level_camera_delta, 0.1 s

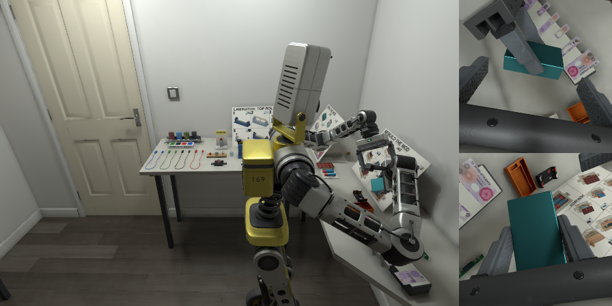R 584 618 898, 16 77 62, 12 -64 76, 53. L 580 563 948, 10 77 -63, -63 54 56, 110. Base. Camera 868, -2 45 89, 100 4 0

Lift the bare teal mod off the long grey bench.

R500500500500500500490 L503515488500499500500 B500500500
